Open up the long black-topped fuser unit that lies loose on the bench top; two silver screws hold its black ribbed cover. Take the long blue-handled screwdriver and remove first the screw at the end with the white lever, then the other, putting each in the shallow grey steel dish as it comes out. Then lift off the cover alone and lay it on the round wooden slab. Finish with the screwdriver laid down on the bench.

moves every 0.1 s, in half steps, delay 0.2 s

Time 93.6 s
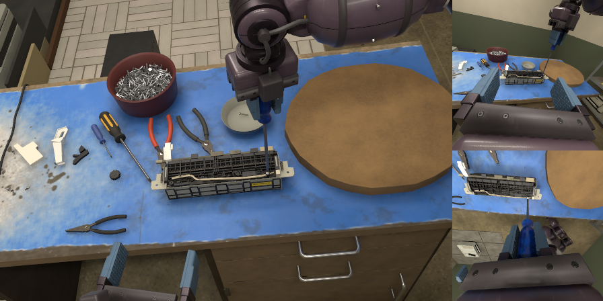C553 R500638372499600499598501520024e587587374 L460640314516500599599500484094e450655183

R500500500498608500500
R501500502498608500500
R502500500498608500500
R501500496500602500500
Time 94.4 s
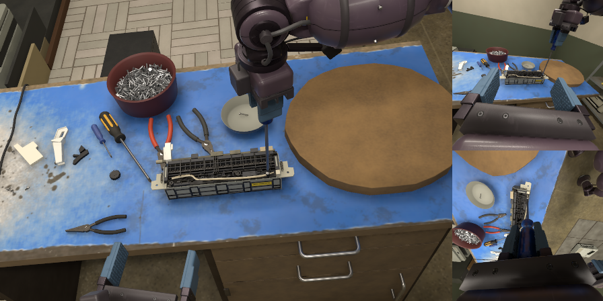C553 R501638371500600500537500407024e587587374 L461640314516500599599501484094e450655183

hold
R500512500
hold
hold
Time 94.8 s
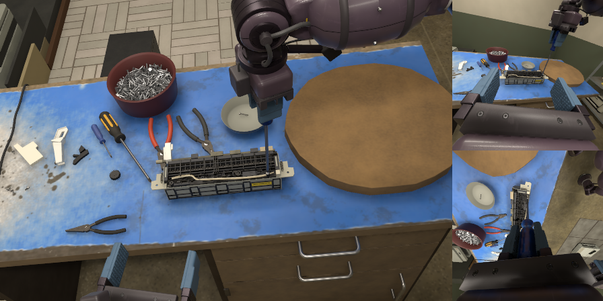C553 R501639371500600500537500407024e587587374 L461640314516500599599501484094e450655183

R500512500500454500500
R500512502500410500500
R500512502500392500500
R500512502500390500500
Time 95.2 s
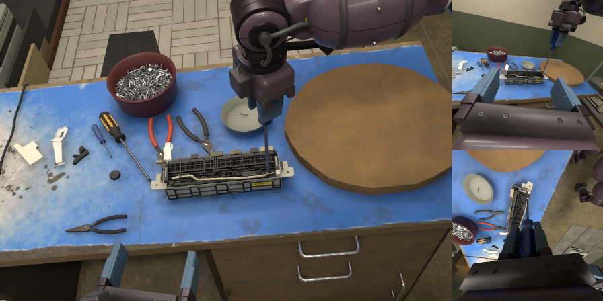C553 R500639371500600500548500412024e587588374 L461640314516500599599500484094e450655183

R500512502500388500500e500498500
R500512500500388500500e500496500
R501512496502388500500
R498512500500388500500
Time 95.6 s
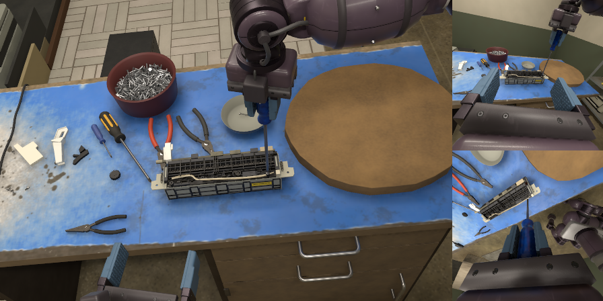C553 R500639372500600500599500483024e587587374 L461640314516500599599501484094e450655183

R500512500500388500500
R500512498500388500500
R500512498500388500500
R499512498500388498500
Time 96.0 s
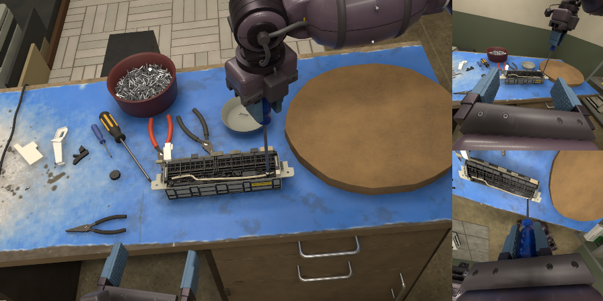C553 R500639371500600500580500560024e586587374 L461640314516500599599500484094e450655183

R499512498500388498500
R502512499500388500500
R502512500498388500500
R504512499500388500500e502498500
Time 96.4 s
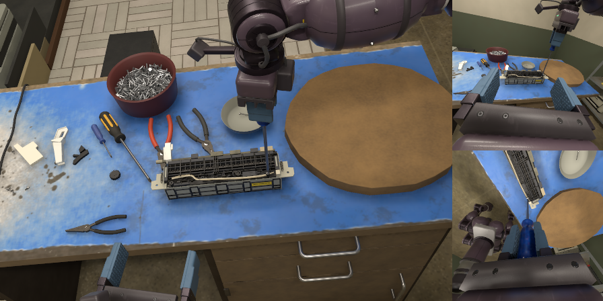C553 R500639371500600501511499599024e586587374 L461640314516500599599501484094e450655183

R501512496500388498500
R500512498500388498500
R500512500499388498500
R503512503498390500500
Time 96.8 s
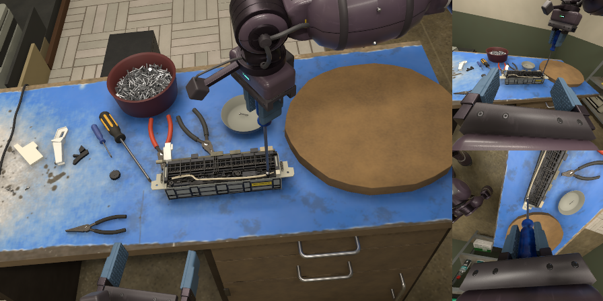C553 R500639370500600501436499577024e587586374 L461640314516500599599501484094e450655183

R504512499500390500500
R504512501500388500500
R502512500500388498500
R502512500500388498500
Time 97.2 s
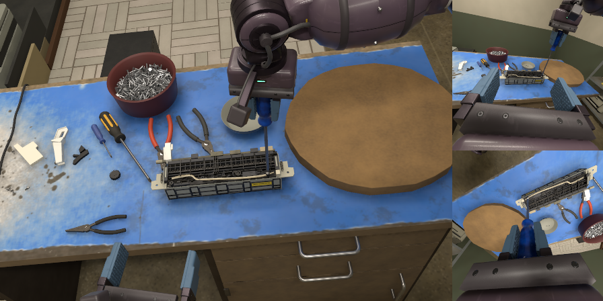C553 R500639370499600501400499506024e587587374 L461640314516500599599501484094e450655183

R500512500500388498500e502498500
R503514503500388500500e502498500
R503514503500388500500
R503514503500396500500
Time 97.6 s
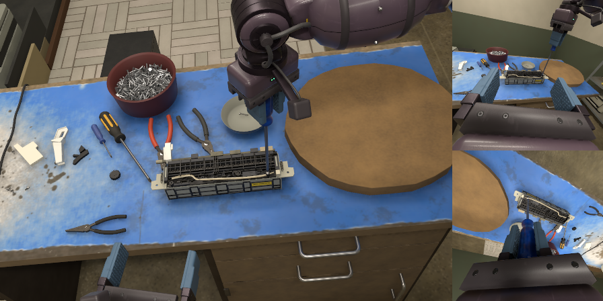C553 R501639371500600500427500432024e587586374 L461640314516500599599501484094e450655183

R500514500500434498500
R498514500500474498500
hold
hold
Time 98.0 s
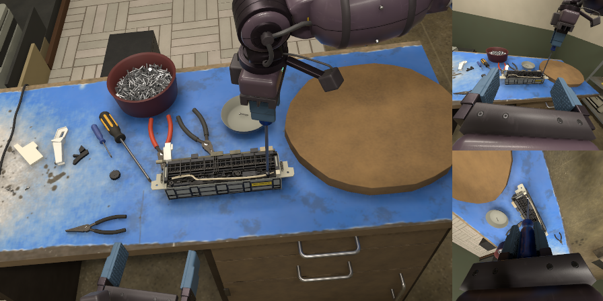C553 R501638371500600500477500403024e587586374 L461640314516500599599501484094e450655183

R502504500
R501496502498504500500
R501494502498542500500
R500496498500584500500
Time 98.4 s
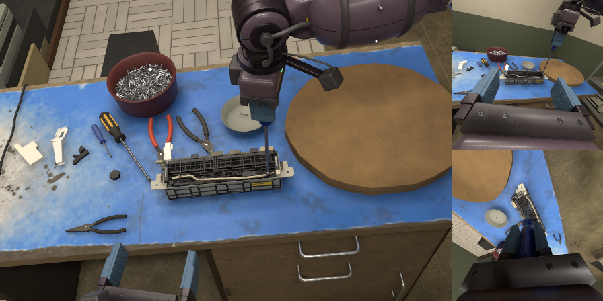C553 R501638371500600500477500403024e587586374 L461640314516500599599501484094e450655183

R499500496500604500500
R500502498498608501500
R500500500498608501500e500494500
R499500498500608500500
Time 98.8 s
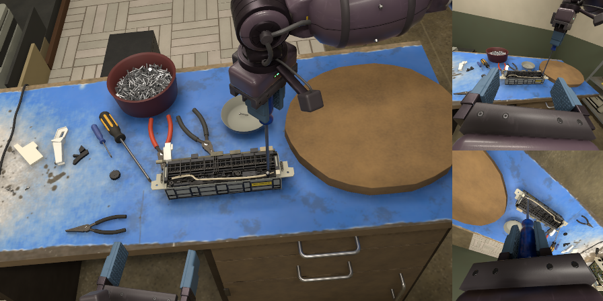C553 R501638371500600500425500434024e587586374 L461639314516500599599501484094e450655183

R497498497500608500500
R498502500498608500500
R501502502498608501500
R498502500500608500500
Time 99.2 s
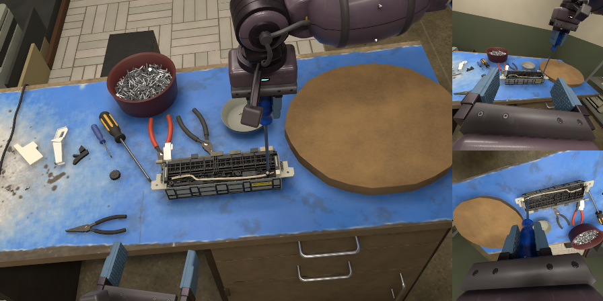C553 R500638370500600500400500509024e587585374 L460640314516500599599501484094e450655183

R496500499500608500500
R500500502498608501500
R501502504498608501500e500496500
R498500500500608500500
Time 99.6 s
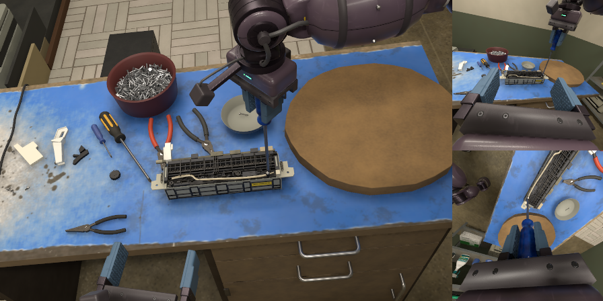C553 R500638370500600500438500578024e587586374 L460640314516500599599501484094e450655183

R497498497500608500500
R500502502498608500500
R500502506498608500500
R500500500500608500500
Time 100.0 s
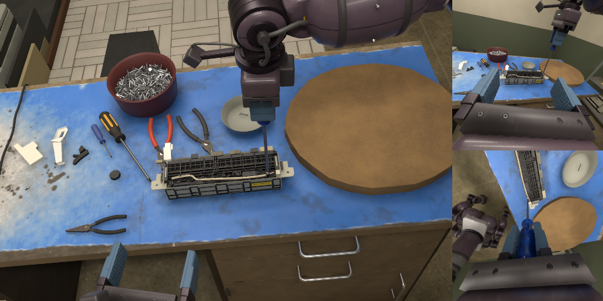C553 R500638370500600500514500599024e586586374 L460640314516500599599500484094e450655183

R500498498500608500500
R504500501500608502500e502494500
R503500505498610501500
R500500502498608500500
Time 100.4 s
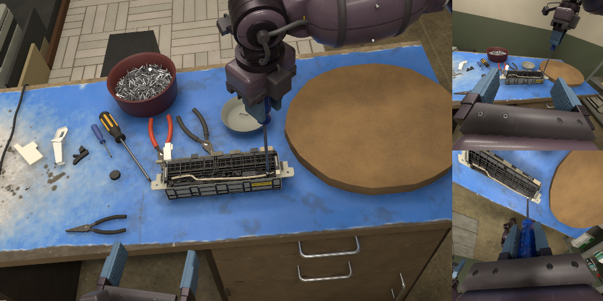C553 R500638371500600500582500558024e586586374 L461640314516500599599501484094e450655183

R502500500498608500500
R502500499500608500500
R502500499500608500500
R500500500498608500500
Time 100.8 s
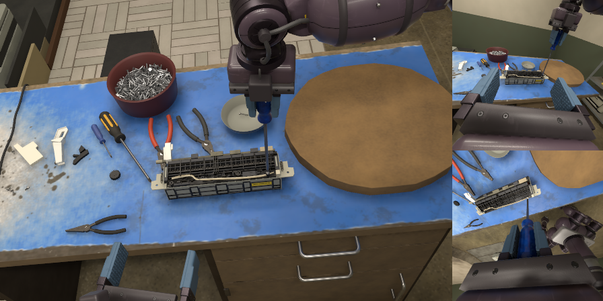C553 R500638371500600500600500490024e587586374 L460640314516500599599500484094e450655183

R500500500498608500500e500494500
R500500498500600500500
R500500498500564500500
R500504500
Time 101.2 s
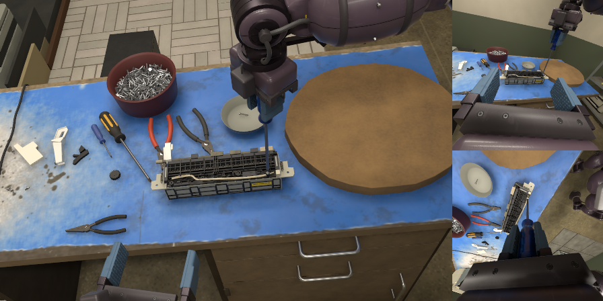C553 R501638371500600500553500415024e587586374 L461640314516500599599500484094e450655183

R500510502
R500514500
hold
R500512500
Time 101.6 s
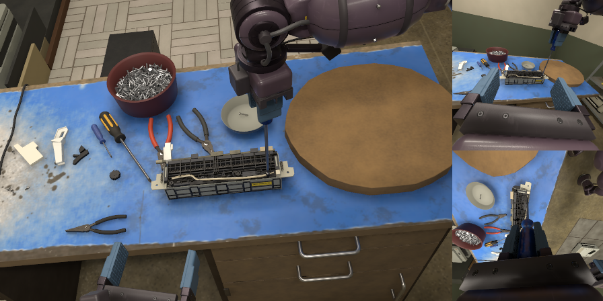C553 R501638371500600500537500407024e587586374 L461640314516500599599501484094e450655183

hold
hold
R500512500500456500500
R500512500500410500500
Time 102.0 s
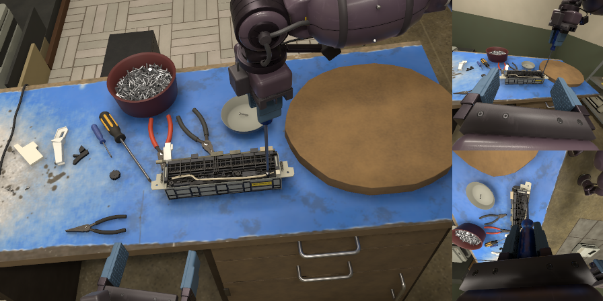C553 R500638371500600500537500407024e587586374 L461640314516500599599500484094e450655183

R500512502500392500500
R500512502500388500500
R500512502500388500500
R500512500500388500500
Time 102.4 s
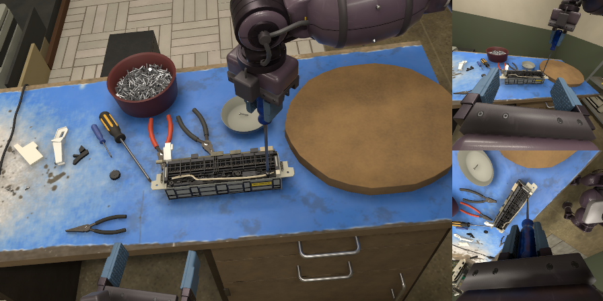C553 R500638371500600500584500445024e587586374 L461640314516500599599500484094e450655183

R501512496502388500500e500500500
R501512496502388500500e500498500
R500512500500388500500e498502500
R496512501499388498500e498504500
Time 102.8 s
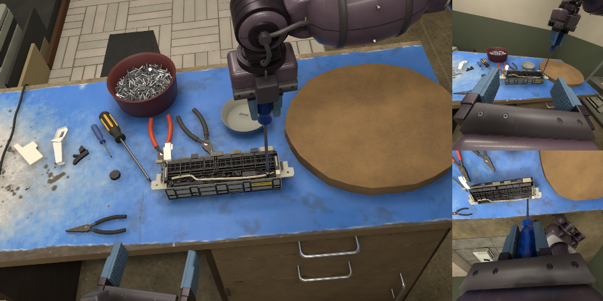C553 R500638371500600500599500513024e587586374 L461640314516500599599501484094e450655183

R497512497500388498500
R500512498500388500500
R503512497500388500500
R503512497500388500500
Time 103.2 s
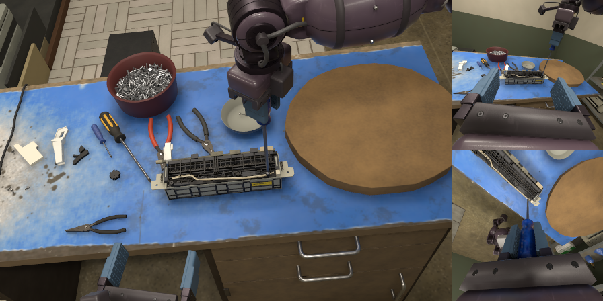C553 R500638371500600501550499587024e586586374 L461640314516500599599500484094e450655183

R502512499500388500500
R500512500499388498500
R500512500499388498500
R501512496500388498500
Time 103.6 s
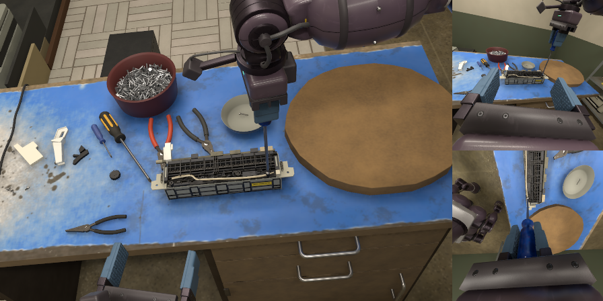C553 R500638371499600501471499596024e587586374 L461640314516500599599501484094e450655183

R504512499500388500500e504498501
R503512503498388500500
R501514502499390498500
R500514500500390498500
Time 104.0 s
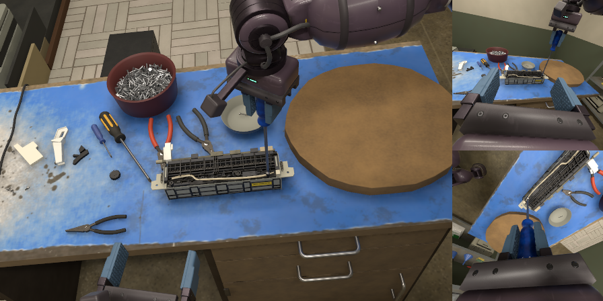C553 R500638370499600500411499545024e587586374 L461640314516500599599501484094e450655183

R504514501500388500500
R504514501500388500500
R503514503500388500500
R502514499502388499500
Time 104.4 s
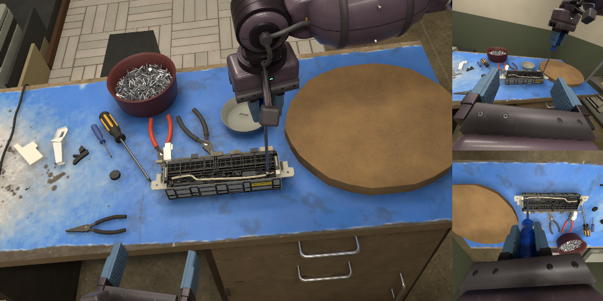C553 R500638371500600500403500476024e587586374 L461640314516500599599501484094e450655183

R502514499502388499500e500498500
R500514502500396498500
R499514504499434498500
R501514504498474500500
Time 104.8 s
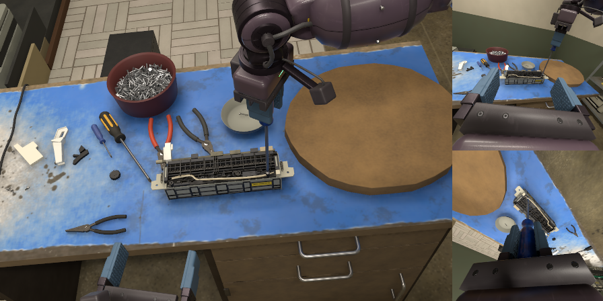C553 R501638371499600501459500409024e587586374 L461640314516500599599501484094e450655183

R502514500500492500500
hold
R500512498
R500504500
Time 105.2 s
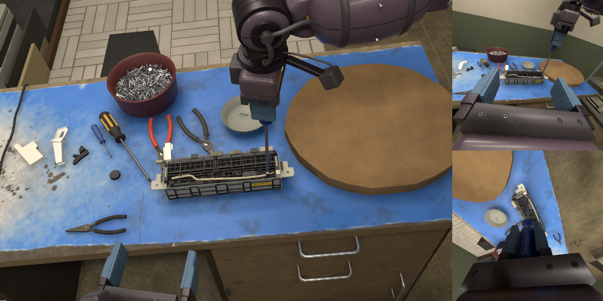C553 R501638371499600500477500403024e587585374 L461640314516500599599501484094e450655183

R501496502498506500500
R500496500498542500500
R499496496500584500500
R499498498500604500500
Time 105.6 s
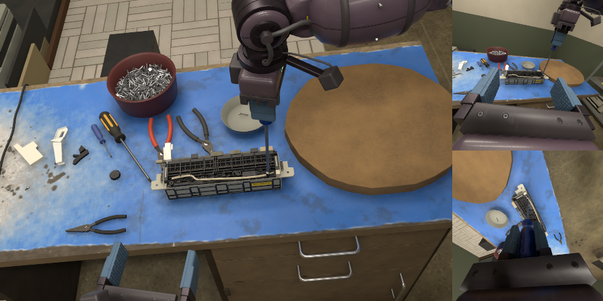C553 R501638371500600500472499404024e587585374 L460640314516500599599500484094e450655183

R498500501498608500500
R502502500498608501500
R503502497500608502500e502494500
R499500498500608500500
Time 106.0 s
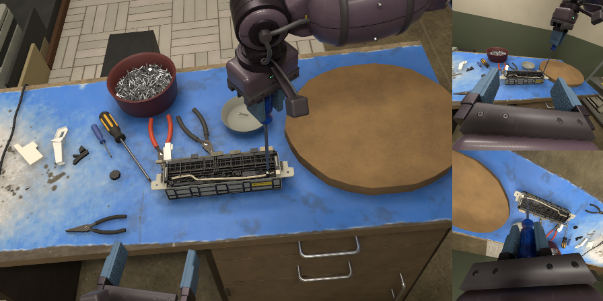C553 R500638371500600500419500442024e587585374 L461639314516500599599501484094e450655183

R496500501498608500500
R498500501498608501500
R498500500500608500500
R499500498500608500500
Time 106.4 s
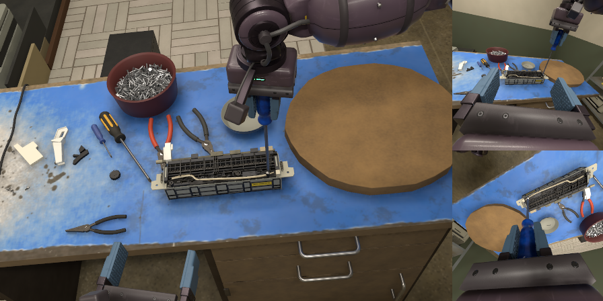C553 R500638370500600500404500529024e587585374 L460640314516500599599501484094e450655183

R496502501498608500500
R501502504498608501500e500496500
R500500500500608500500
R500498500500608500500
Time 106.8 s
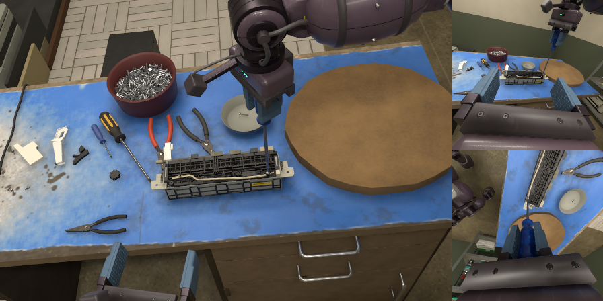C553 R500638371500600499455500589024e586586374 L461640314516500599599501484094e450655183

R496500499500608500500
R503502505498608501500
R503500505498608501500
R500500500500608500500
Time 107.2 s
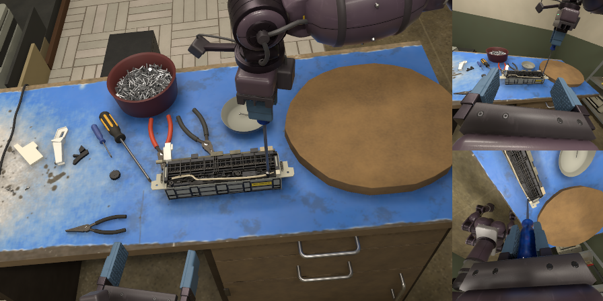C553 R500638371500600500534500594024e586585374 L461640314516500599599501484094e450655183

R500500498500608500500e496494499
R500500502498608500500
R500498502498608500500
R502502500498608500500
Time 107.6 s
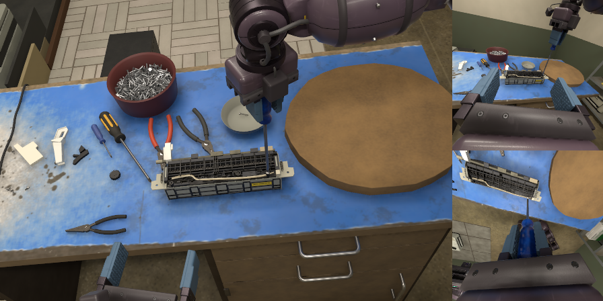C553 R500638371500600500592500540024e587585374 L460640314516500599599500484094e450655183

R500502498500608500500
R502500500500608500500
R500498498500608500500e502492500
R504500501498608501500
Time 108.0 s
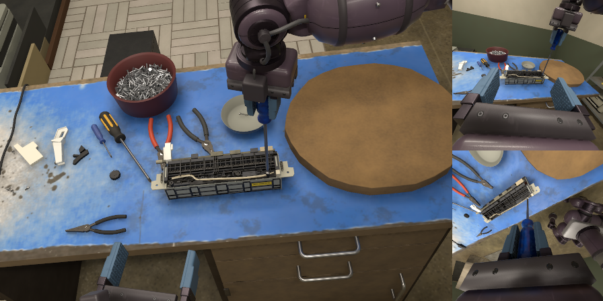C553 R500638371500600500592500461024e587585374 L461640314516500599599501484094e450655183

R504500501498602501500
R502502499500564500500
R500502500500522500500
R500508500
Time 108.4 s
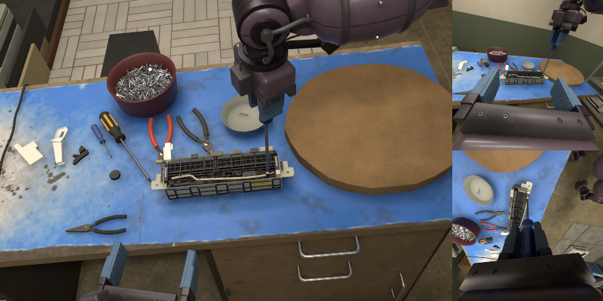C553 R501638371499600500546500411024e588584374 L460640314516500599599500484094e450655183

R500514500500500500500
hold
R500512500
hold
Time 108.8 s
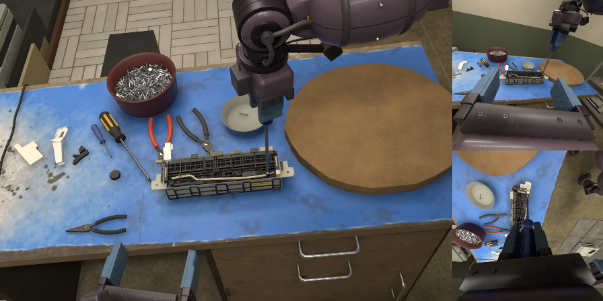C553 R501638371499600500537500407024e587585374 L461639314516500599599501484094e450655183

hold
hold
R498512501500454498500
R498512501500410498500
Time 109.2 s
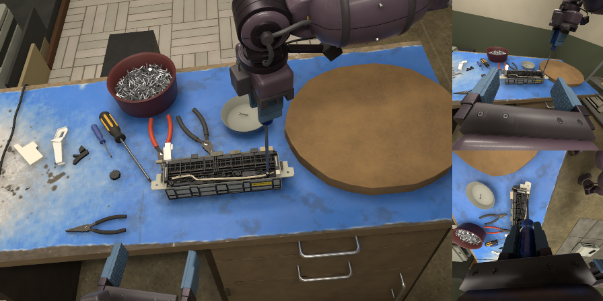C553 R501638371499600500537500407024e587585374 L461640314516500599599500484094e450655183

R500512502500392500500
R500512502500390500500
R500512502500388500500
R500512498502388500500e498500500
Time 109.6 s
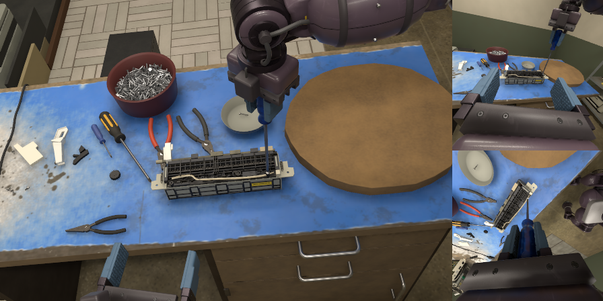C553 R500638371500600500584500445024e587585374 L461640314516500599599500484094e450655183

R500512498502388500500e498498500
R498512500500388500500e498502500
R496512499500388498500
R497512495502388499500
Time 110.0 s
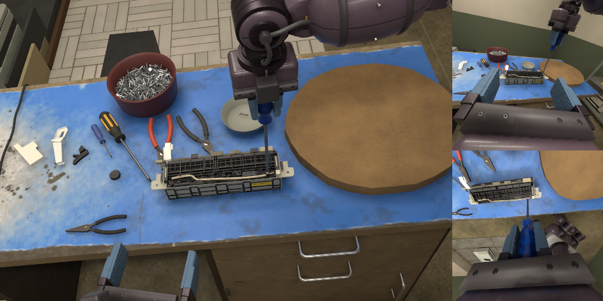C553 R500638371499600500597501523024e587585374 L461640314516500599599501484094e450655183

R499512498500388500500
R500512498500388500500
R501512496500388500500
R501514496500388500500
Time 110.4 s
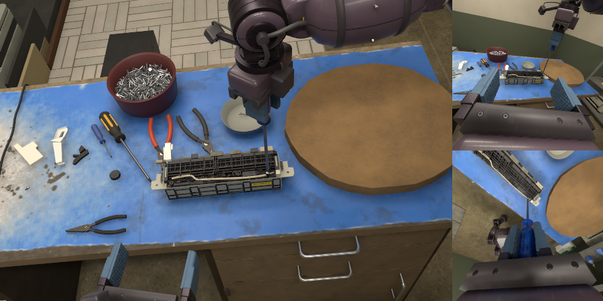C553 R500638371500600500559500581024e586585374 L461640314516500599599501484094e450655183

R503514497500388500500
R502514500498388500500e502500500
R500514500499388498500
R500514498500388498500
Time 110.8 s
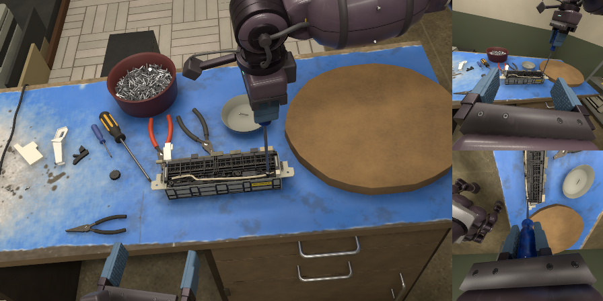C553 R500638370499600501472499596024e587586374 L461640314516500599599501484094e450655183

R504514499500388500500
R504514499500388500500
R502514499500388498500
R502514500500388498500
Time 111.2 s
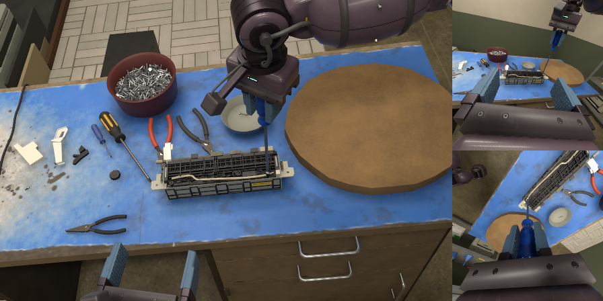C553 R500638371499600500411499545024e587585374 L461640314516500599599501484094e450655183

R502514500500388498500
R502514500500388498500
R502514500500390498500e500498500
R501514502500390498500
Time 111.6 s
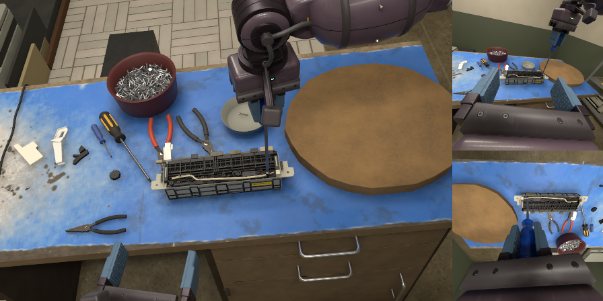C553 R501638370499600500406499465024e587586374 L461640314516500599599501484094e450655183

R501514502500390498500
R501514502500398498500
R500514500500436498500
R504514501500474500500
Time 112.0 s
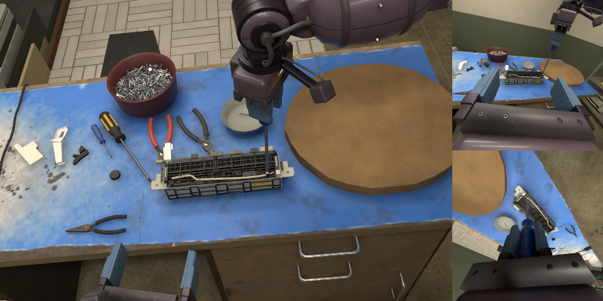C553 R501638371499600500460500408024e587585374 L461640314516500599599501484094e450655183

hold
hold
hold
hold
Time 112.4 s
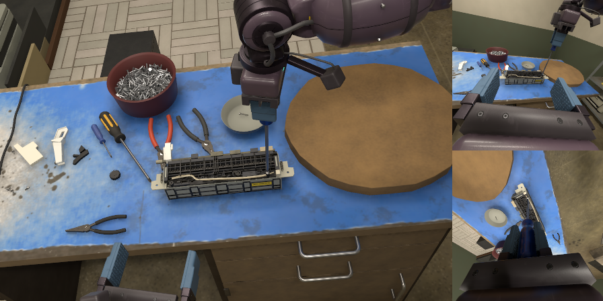C553 R501638371499600500479500402024e588585374 L461640314516500599599501484094e450655183

hold
hold
R502504500 L500500502500500500460
R498492501499508498500 L500500502500500500460
R497472497499544498500 L500500500500500500460
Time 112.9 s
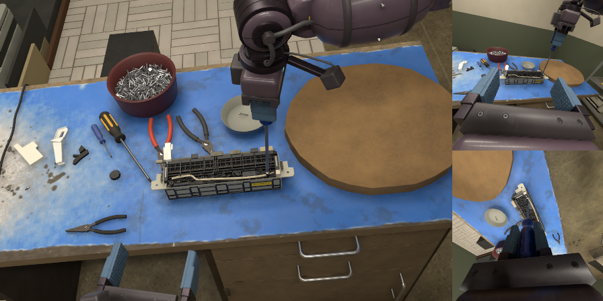C553 R501638371499600500479500402024e588585374 L461640314516500599599501484094e450655183

R492454490500582500500
R478464472500596500500 L500500498500500500460
R460486455498592500500e456492493 L500502500500500500460
R446496443498590500500e444496492 L498504501500500500468
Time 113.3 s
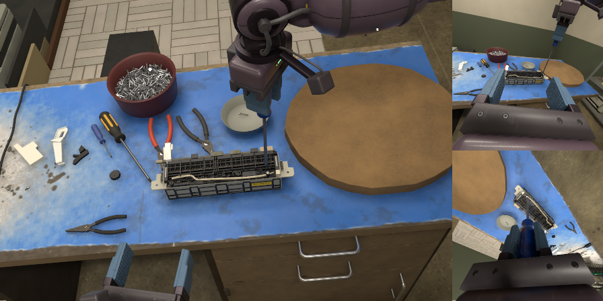C553 R500632369499600500441500419024e587583374 L461639314516500599599501484070e450655183

R442494436500592500500e441498489
R442496434500592500500
R444496434500592502500
R444498436498594501500
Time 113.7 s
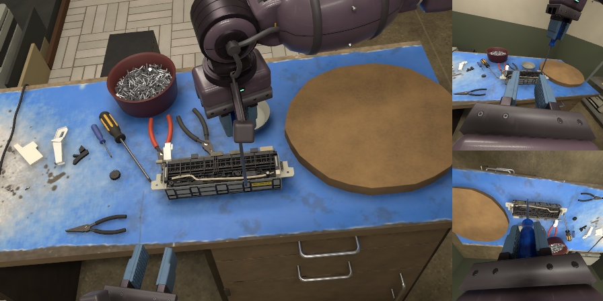C553 R489630357500600500403500475024e576582372 L460639314516500599599501484030e450655183

R444496436498594501500 L502502500
R438496433500596500500
R441496432500598500500
R447496433500598502500
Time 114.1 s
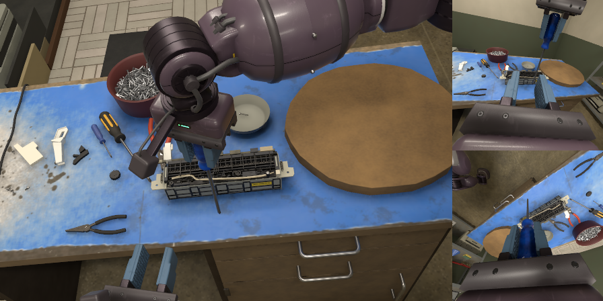C553 R476629343500600500410500543024e562582368 L461640314516500599599501484030e450655183

R452496436500596502500
R461498441498596501500e450492471
R467498442498596500500e459492475
R481500446500598500500
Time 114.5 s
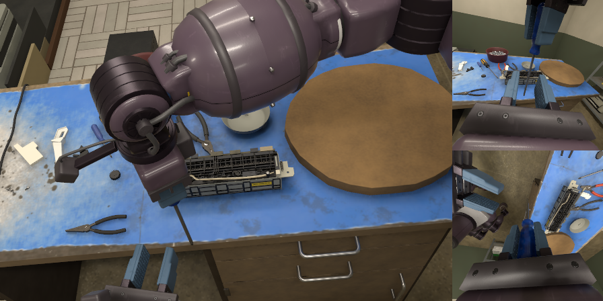C553 R466629330500600500454500589024e547583361 L461640314516500599599501484030e450655183

R488500450500598500500
R494500457500578502500 L500500500
R495500470500540500500
R498500483500512500500 L500502500498500500470
